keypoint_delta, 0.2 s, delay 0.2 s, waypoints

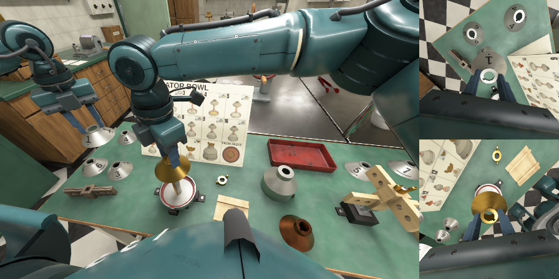R -97 273 222, 1 100 0, 69 -1 -72, 37. L -347 265 332, 2 100 1, 78 -2 62, 37. Base. Camera 1355, 0 69 72, 100 0 0

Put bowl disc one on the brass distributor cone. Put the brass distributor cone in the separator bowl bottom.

R492501499506500493494500507 L501500500491501494507500506 B500500500
